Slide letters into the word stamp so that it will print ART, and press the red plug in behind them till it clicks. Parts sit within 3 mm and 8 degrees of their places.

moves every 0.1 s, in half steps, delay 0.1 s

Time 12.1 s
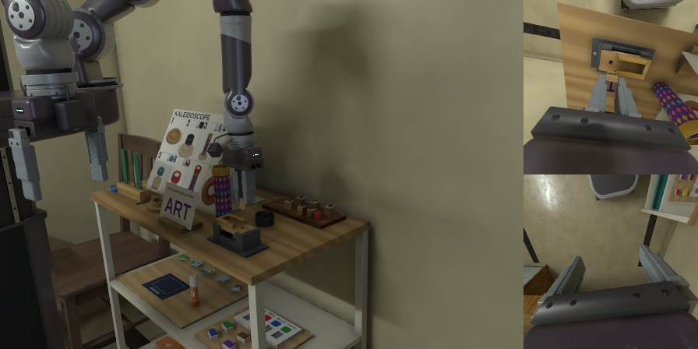C515 R426545407499600500557500582094e393426415 L484586504500600500434500575019e476459504

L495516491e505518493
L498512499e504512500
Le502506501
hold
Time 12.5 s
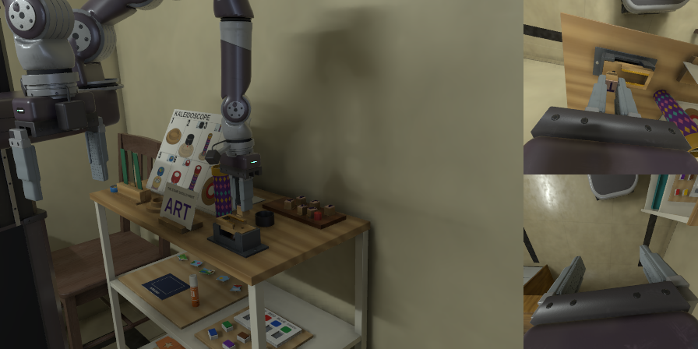C515 R426545407500600500557500582094e393426415 L483589501499600500433500574019e477462501

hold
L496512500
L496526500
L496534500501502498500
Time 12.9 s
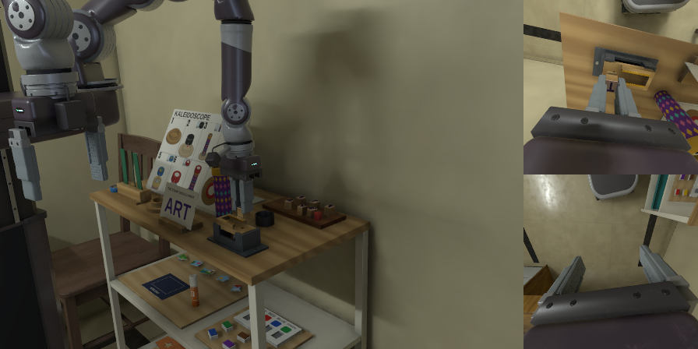C515 R426545407500600500557500582094e393426415 L482591501499600500433500574019e478463501

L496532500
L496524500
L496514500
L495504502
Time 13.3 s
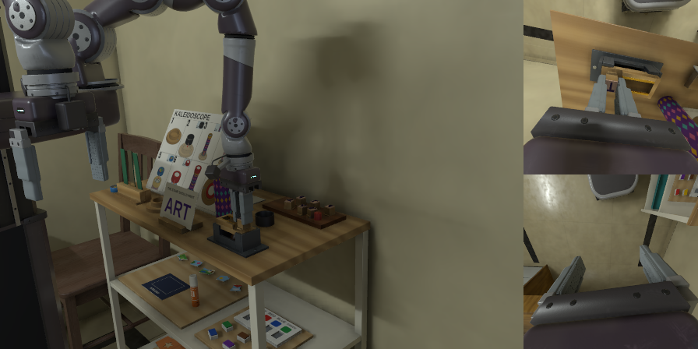C515 R426545407500600500557500582094e393426415 L482597501500600500434500575019e479470501

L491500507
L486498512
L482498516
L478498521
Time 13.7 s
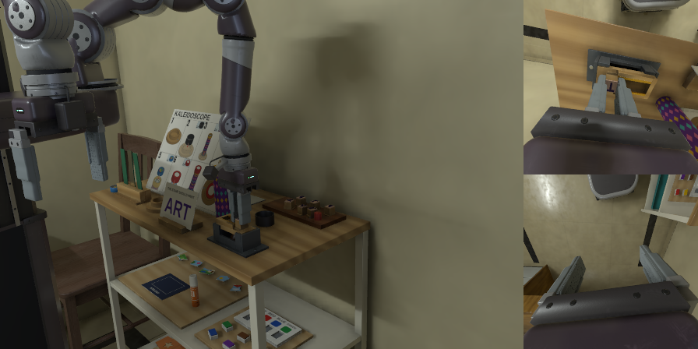C515 R426545407500600500557500582094e393426415 L481597503500600500434500575019e479470503

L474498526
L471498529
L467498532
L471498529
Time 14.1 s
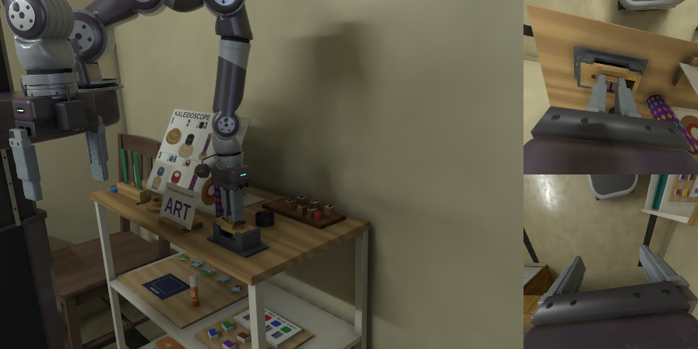C515 R426545407500600500557500582094e393426415 L476598509500600500434500575019e479471509

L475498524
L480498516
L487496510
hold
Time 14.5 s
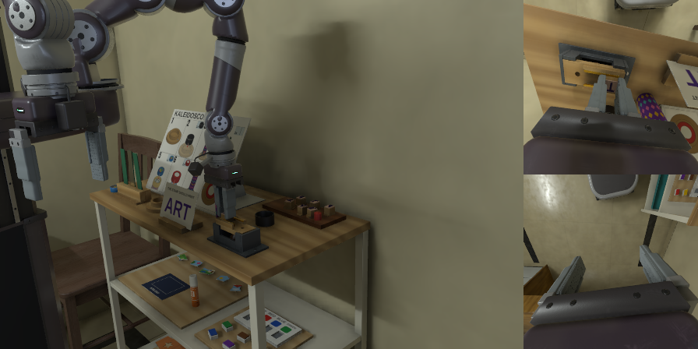C515 R426545407499600500557500582094e393426415 L471597513501600500434500575019e477471515

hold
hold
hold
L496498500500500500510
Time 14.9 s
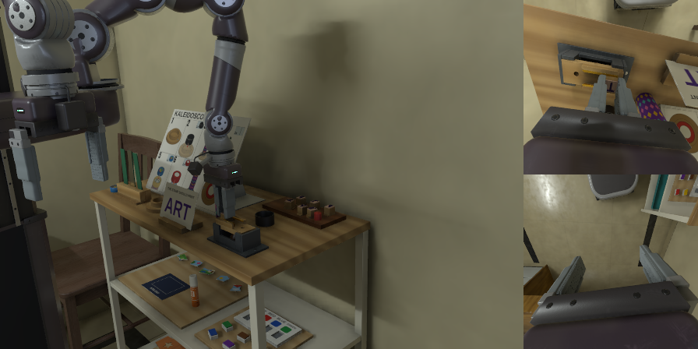C515 R426545407499600500557500582094e393426415 L471597514501600500434500575019e477471515

L496494498500500500507
L498482499
L503468499502498501500
L513464505500490500500
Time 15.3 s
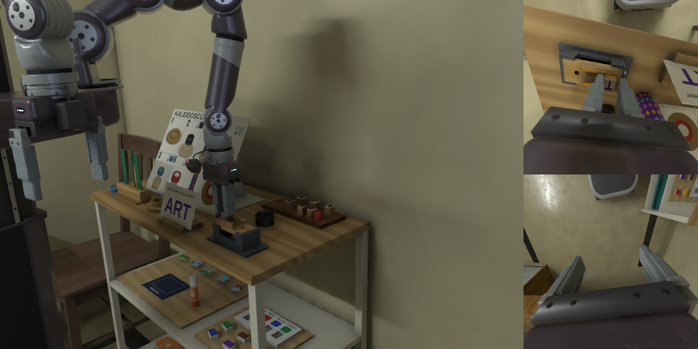C515 R426545407500600500557500582094e393426415 L471595514500600500434500575026e477469515

L527470513500480500505
L550484525500464500500
L574498535500450500503
L589504542500440500500
